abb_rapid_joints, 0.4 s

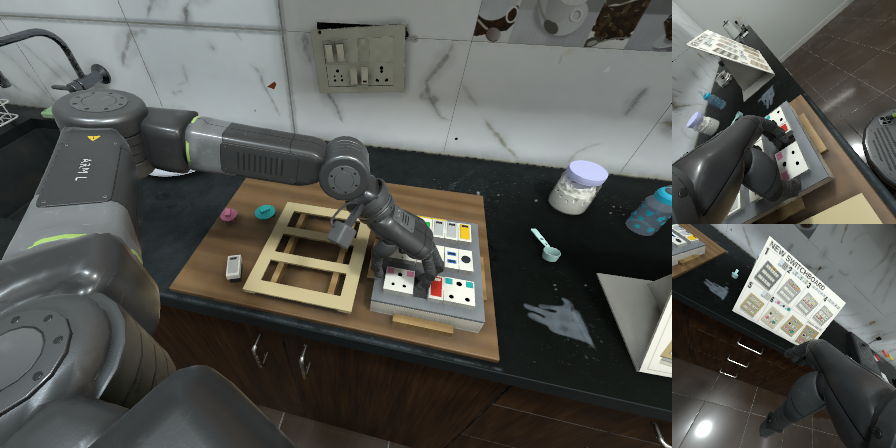R joints -33 69 70 120 91 -89 -1, 307 -464 225, 0 0 -100, 97 24 0, 96, tips 15 -12 123, 21 106 124, 4 106 125, -13 107 122, -28 104 102. L joints 93 63 -102 119 94 -45 -14, 389 169 76, -2 0 -100, -41 91 1, 57, tips 15 -10 124, 24 -82 125, 7 -83 125, -10 -43 59, -22 -40 52. Torso joints 306. Base. Head 38 44. Camera 70 49 539, 54 44 -72, 61 -79 -2
T_ROB_R: MoveAbsJ [-33.1,69.1,69.5,119.6,91.1,-89.4,-1.3], vmax, fine, tool0;
T_ROB_R: g_MoveTo 96.0;
T_ROB_R: Set_thumb [15.0,-12.1,123.1];
T_ROB_R: Set_index [21.1,105.7,124.2];
T_ROB_R: Set_middle [4.0,106.4,125.3];
T_ROB_R: Set_ring [-12.5,106.7,121.6];
T_ROB_R: Set_little [-28.2,104.4,102.2];
T_ROB_L: MoveAbsJ [92.7,63.5,-101.9,119.3,94.4,-44.6,-13.9], vmax, fine, tool0;
T_ROB_L: g_MoveTo 57.3;
T_ROB_L: Set_thumb [14.8,-10.2,124.2];
T_ROB_L: Set_index [23.9,-82.1,125.4];
T_ROB_L: Set_middle [6.6,-82.8,125.2];
T_ROB_L: Set_ring [-9.9,-42.6,58.9];
T_ROB_L: Set_little [-22.0,-40.2,52.3];
Set_torso [306.2];
Set_base [0.0,0.0,0.0];
Set_head [37.9,44.4];

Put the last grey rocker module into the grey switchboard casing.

T_ROB_R: Set_thumb [14.9,-12.0,123.1];
T_ROB_R: Set_index [21.1,105.6,124.3];
T_ROB_R: Set_middle [3.9,106.3,125.3];
T_ROB_R: Set_ring [-12.6,106.7,121.6];
T_ROB_R: Set_little [-28.2,104.3,102.2];
T_ROB_L: MoveAbsJ [93.2,69.6,-98.4,119.4,105.8,-51.3,-31.1], vmax, fine, tool0;
T_ROB_L: g_MoveTo 56.3;
T_ROB_L: Set_thumb [14.8,-11.2,124.2];
T_ROB_L: Set_index [23.9,-82.4,125.3];
T_ROB_L: Set_middle [6.6,-82.6,125.2];
T_ROB_L: Set_ring [-9.9,-39.6,64.5];
T_ROB_L: Set_little [-20.9,-38.7,59.5];
Set_base [-0.1,0.2,0.0];
